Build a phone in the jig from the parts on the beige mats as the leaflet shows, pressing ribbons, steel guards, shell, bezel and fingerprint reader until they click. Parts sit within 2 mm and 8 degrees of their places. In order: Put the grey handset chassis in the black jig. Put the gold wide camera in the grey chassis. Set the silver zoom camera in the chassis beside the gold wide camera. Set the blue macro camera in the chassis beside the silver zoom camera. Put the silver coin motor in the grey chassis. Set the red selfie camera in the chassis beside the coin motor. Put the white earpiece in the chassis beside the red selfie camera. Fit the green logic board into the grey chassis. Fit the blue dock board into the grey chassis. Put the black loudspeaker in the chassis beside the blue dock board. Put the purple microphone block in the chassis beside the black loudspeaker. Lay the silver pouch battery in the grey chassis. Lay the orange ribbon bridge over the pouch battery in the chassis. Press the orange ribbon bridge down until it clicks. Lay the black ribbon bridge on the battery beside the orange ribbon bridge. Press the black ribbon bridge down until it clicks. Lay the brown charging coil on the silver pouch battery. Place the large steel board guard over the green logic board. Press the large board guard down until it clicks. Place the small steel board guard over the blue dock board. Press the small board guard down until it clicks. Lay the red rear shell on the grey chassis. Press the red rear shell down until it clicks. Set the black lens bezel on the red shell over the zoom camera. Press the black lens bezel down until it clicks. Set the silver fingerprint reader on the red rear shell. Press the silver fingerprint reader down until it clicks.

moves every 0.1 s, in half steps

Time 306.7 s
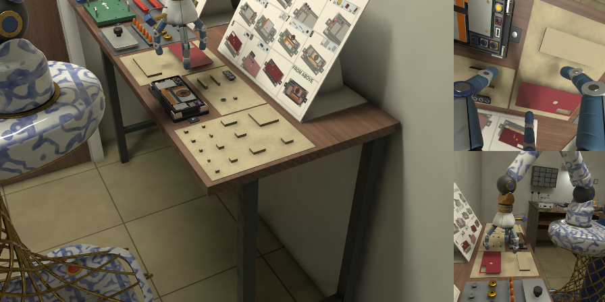C536 R470643555501600500481501598114t500435647i556533647m444532647e433521514

R499500539500514500500
R499500539500514500500
R499502539500514500500
R499504539500514500500
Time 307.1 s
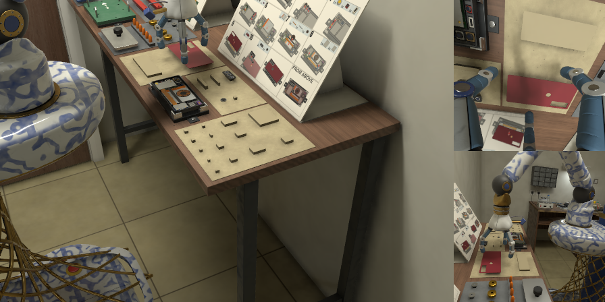C536 R470644564500600499491501600114t500435647i556533647m444532647e432524519

R500504537502514501500
R499506534503514499500
R500508526501514498500
R499510519500512500500
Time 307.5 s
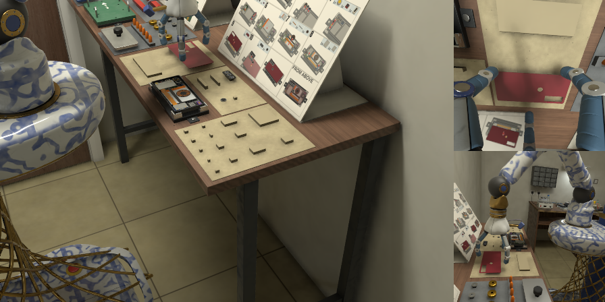C536 R470645570501600499501501600114t500435647i556533647m444532647e432527523

R500510511500510500500
R500508504500510500500
hold
hold
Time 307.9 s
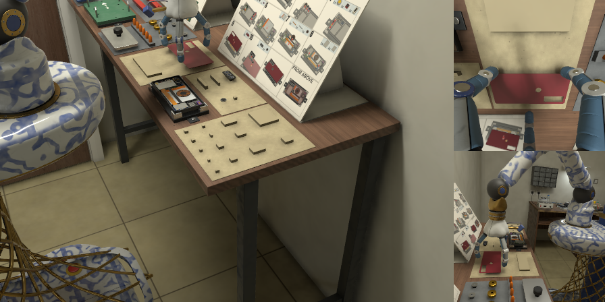C536 R470647571500600499507501600114t500435647i556533647m444532647e432529525

R501500498
hold
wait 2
R500504500
R500510500
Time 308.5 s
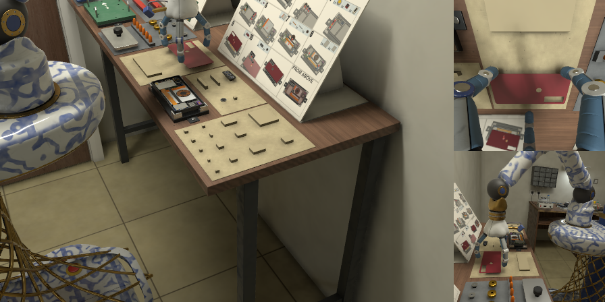C536 R470647571500600499506501600114t500435647i556533647m444532647e432529525

R500516500
R500518500
R500518500
R500514500500498500500
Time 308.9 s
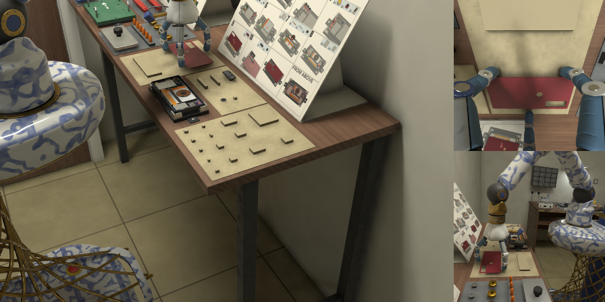C536 R470651571500600499506501600114t500435647i556533647m444532647e433531526

R500510500
R500506500
hold
hold
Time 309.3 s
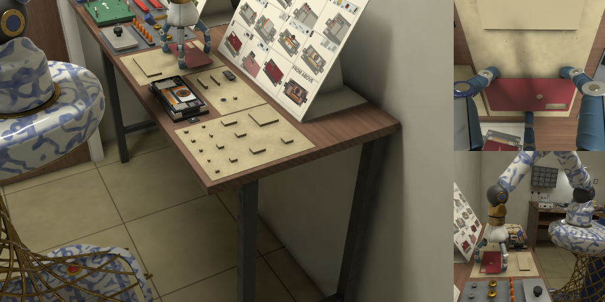C536 R470652571500600499506501600114t500435647i556532647m444532647e434532527

Rt500507500i496498500m504498500
Rt500512500i491495500m509495500
Rt500511500i490494500m510495500
Rt500507500i489494500m511494500
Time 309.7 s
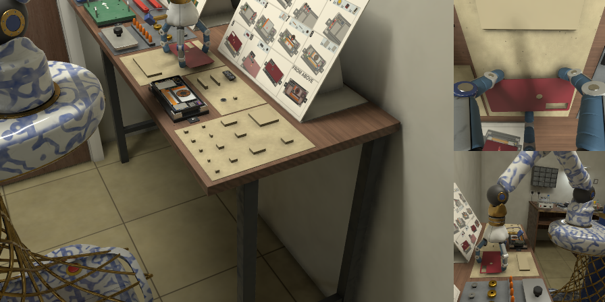C536 R470652571500600500506500600100t500445647i552530646m449529646e434532527

R501502498500500500500t500498500i489494500m501500500
Rt500495500i497499500m504498500
Rt500498500i495498500m508495500
Ri495498501
Rt500505500i491496500m510494500
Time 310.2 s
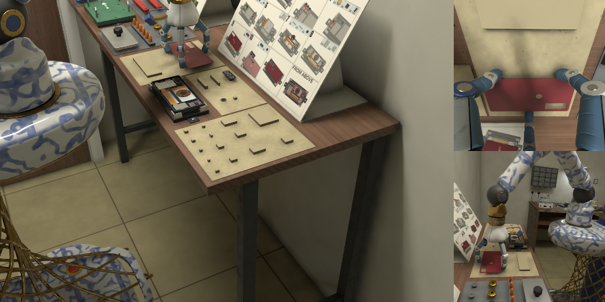C536 R470652571500600500506500600097t500444647i549527646m450528646e434532526

Rm510495500
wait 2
R501494498
R500486496m511495500
R498476488i493500500
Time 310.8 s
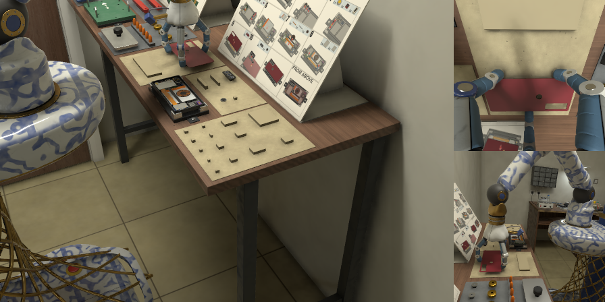C536 R470651571500600500506500600095t500444647i547525646m450528646e433531526

R499472478
R498474458
R494478441
R492486425
